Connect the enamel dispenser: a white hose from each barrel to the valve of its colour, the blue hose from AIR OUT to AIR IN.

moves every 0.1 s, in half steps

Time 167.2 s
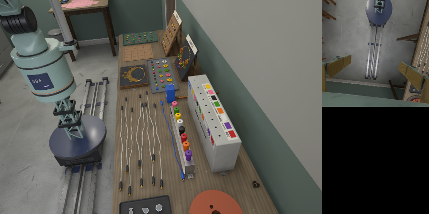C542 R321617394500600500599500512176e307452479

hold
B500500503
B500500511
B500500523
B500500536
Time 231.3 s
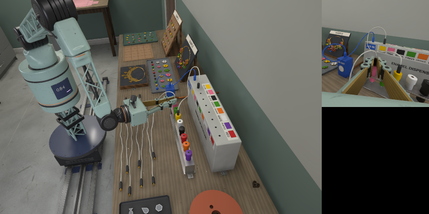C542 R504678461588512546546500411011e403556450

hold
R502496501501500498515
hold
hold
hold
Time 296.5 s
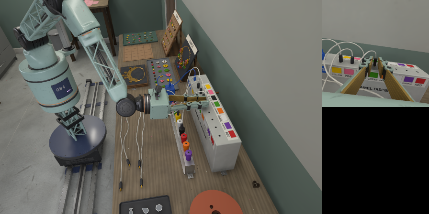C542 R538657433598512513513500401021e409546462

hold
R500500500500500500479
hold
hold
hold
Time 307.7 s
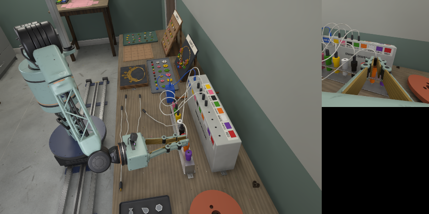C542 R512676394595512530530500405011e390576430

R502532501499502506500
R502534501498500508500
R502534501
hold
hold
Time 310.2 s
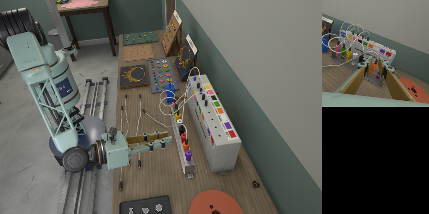C542 R493666391589523540545475414026e377563427

R467482548432446502500
R477500556431442499500
R481510561433440496500
R482508562435436492500
R483512560438434491500
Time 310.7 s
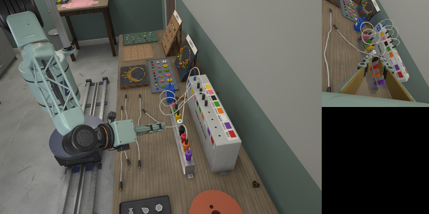C542 R487666406566550557572436474026e380552434

R485512561442432489500
R486512564443428487500
R485512561446426485500
R485512561449424484500
R485512561452422483500
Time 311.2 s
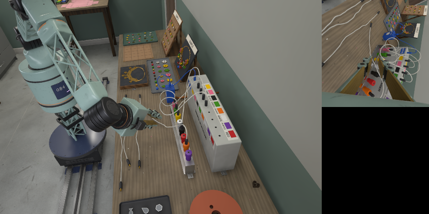C542 R483669421537571559553431549026e389544445

R486512564455420483500
R486514564459418483500
R484512563462416482500
R486514564463414483500
R483512564466412483500
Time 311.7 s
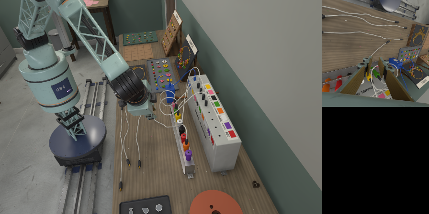C542 R479673438511586549488452587026e399534461

R484514563468412484500
R484512563470412485500
R483512564474410485500
R483512564476408486500
R484514563478408487500
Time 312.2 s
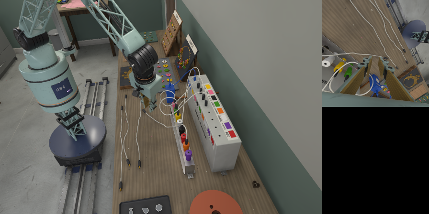C542 R475677454495596529420479556026e405522481

R483512564478408490500
R482514562482408492500
R481516561483406493500
R480524562485406494500
R477534563484408495500
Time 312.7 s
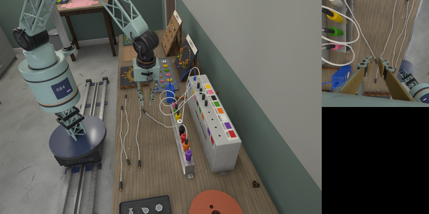C542 R470682470489599505403490478026e408512501

R478548557488420497500
R480560546492442498500
R484562528496466500500
R489554515
R495534504
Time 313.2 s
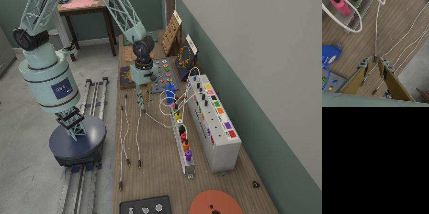C542 R466696479490599495418489444026e413513509

R498516499
R500504500
R500502500
hold
hold
hold
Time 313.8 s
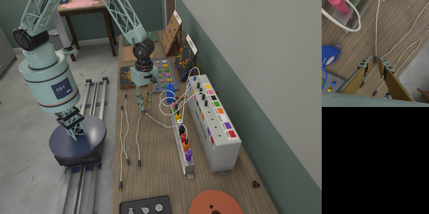C542 R466697479490599495417489445026e414515509

R498514499
R497528498
R497534498
R497526498
R498518499
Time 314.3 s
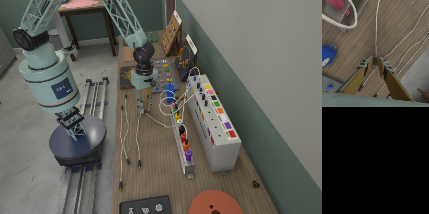C542 R465703478490599496417489445026e417519507

R500512500
R499504502
hold
hold
R500500500500500500474
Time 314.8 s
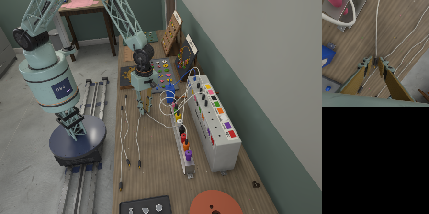C542 R465705478490599495417489445026e418519507

hold
hold
hold
hold
hold
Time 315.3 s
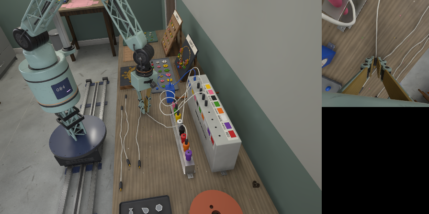C542 R465705478490599495417489445011e418519507

hold
hold
R500474500
R501444498501506498500
R502414492504528500500
R507408483508552502500
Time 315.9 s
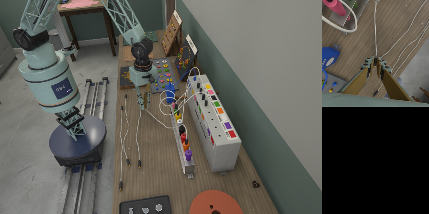C542 R465694478491600496413491451011e412513508

R512414475512574507500
R516426468512588507500
R521442461514592508500
R523448458517594507500
R525456450518594508500
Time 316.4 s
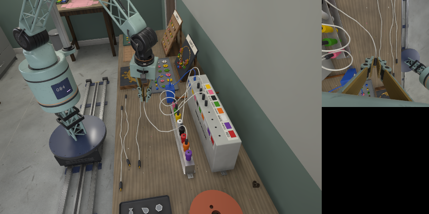C542 R469675469489598515404486524011e405510499

R528462444519592511500
R529468443521592512500
R530470441522592513500
R528470440525590512500
R528472440529588514500
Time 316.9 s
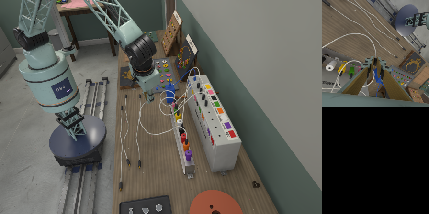C542 R476666455499593537453467582011e401518481

R526472439530586515500
R528474440532586516500
R528472440536584519500
R528472440538582518500
R528472440543580518500
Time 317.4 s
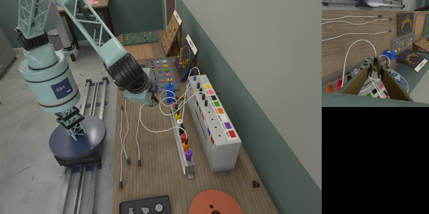C542 R483658439519581555526442577011e396528464

R532472442545578517500
R538476443548576517500
R542478448553574517500
R548478454555570516500
R553480457558566516500
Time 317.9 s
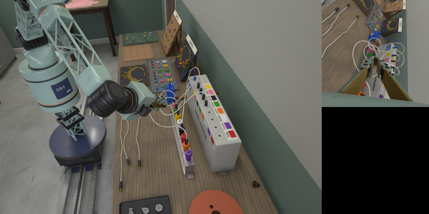C542 R493651426546561565571431514011e390539449

R558484464561564515500
R560488468565562512500
R564490475568558510500
R568494479569554508500
R572496484573550506500
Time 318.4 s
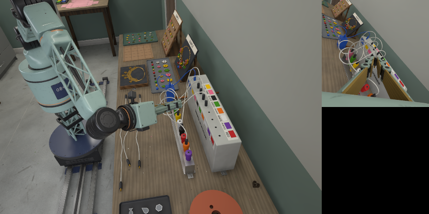C542 R509647419572532562569455443011e390550442

R577502487572546503500
R588508492569538501500
R593514499561530499500
R589522506541520496500
R575526511521514496500
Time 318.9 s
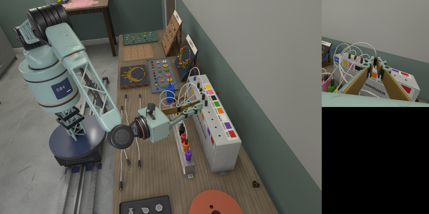C542 R531649417587504549549498413011e400566442

R555526514
R537522512
R521514508
hold
hold
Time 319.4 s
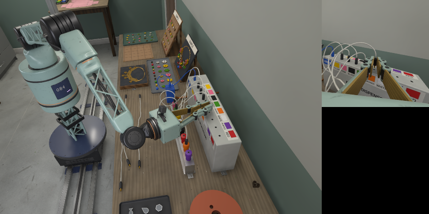C542 R540654420589502546546500411011e406572444

hold
hold
R502506501
R502514501501500498500
R502518501
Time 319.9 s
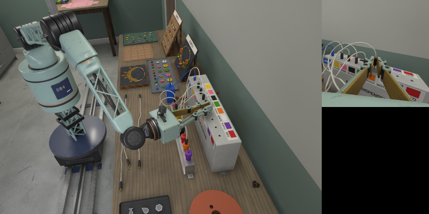C542 R540655420589502546546500411011e406573444

R500518500
R500518500499500502500
R502524501
R502530501499500506500
R502534501498500508500
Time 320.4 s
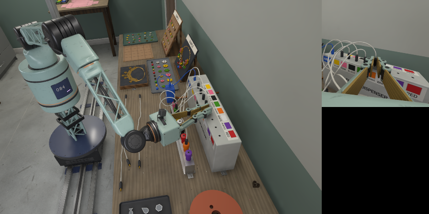C542 R540657420589500546546500411011e407576443

R503538502
R503542502497500510500
hold
hold
hold
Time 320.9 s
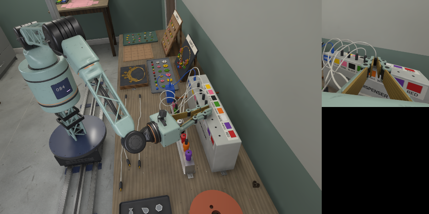C542 R540659420588501547547500412011e407577443

hold
R502522501497500505500
R502512501499500502500
R502504501
R502498501500500500500
